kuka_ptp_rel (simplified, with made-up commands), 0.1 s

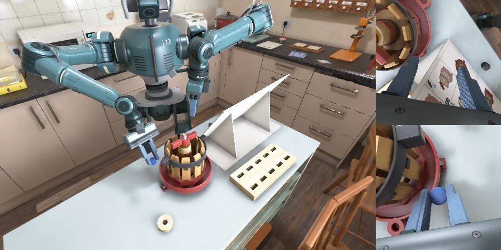R joints 108 27 -123 104 -106 41 56, 522 -51 98, 42 27 -86, 52 -85 -1, 22. L joints 124 35 -114 105 -60 78 -53, 424 122 228, -3 -8 -100, -92 40 -1, 55. Torso joints 458. Base. Camera 996 3 617, -77 13 -63, 18 98 -2

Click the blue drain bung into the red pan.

R: PTP_REL {A1 -0.41, A2 -1.44, A3 1.21, A4 3.41, A5 -3.20, A6 2.77, A7 6.32}
R: GRIP(0.0)
L: PTP_REL {A1 -0.95, A2 4.30, A3 -0.57, A4 4.32, A5 -1.23, A6 -0.50, A7 -3.24}
